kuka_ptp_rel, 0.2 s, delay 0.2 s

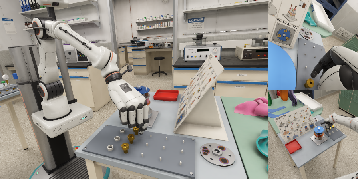R joints -6 13 104 -25 33 17, 694 55 36, -1 0 -100, 99 -13 -1, 21, tips 21 37 177, 22 97 178, 9 62 105, -14 57 94, -30 55 85. Torso joints 378. Base. Camera 1050 -327 373, -64 70 -33, 75 65 -7

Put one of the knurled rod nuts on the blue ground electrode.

GRIP(17.4)
SET_thumb({thumb_x 0.8, thumb_y 4.3, thumb_z 0.0})
SET_index({index_x 0.9, index_y -3.6, index_z -0.2})
